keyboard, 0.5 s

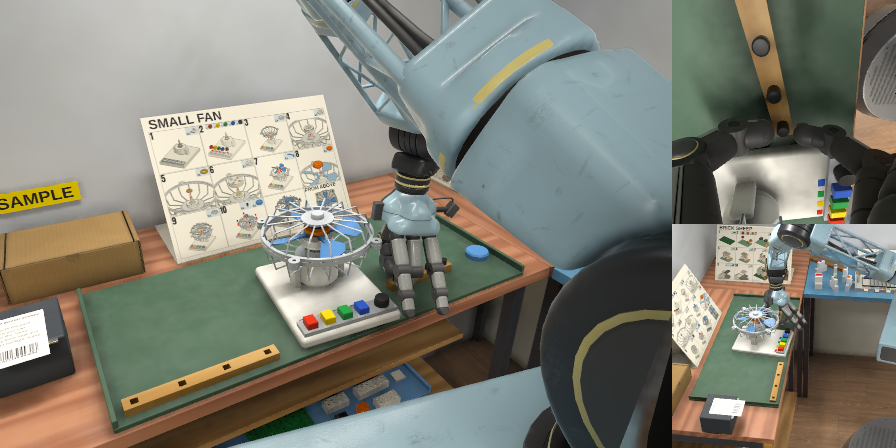R 117 537 810, -10 99 -9, 29 -6 -96, 17, tips 0 -21 158, 30 125 157, 0 19 160, -30 123 158. Camera 566, 1 46 89, 100 -1 0

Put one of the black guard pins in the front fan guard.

> x9 thumb 0 -3 -1 middle 0 -6 0
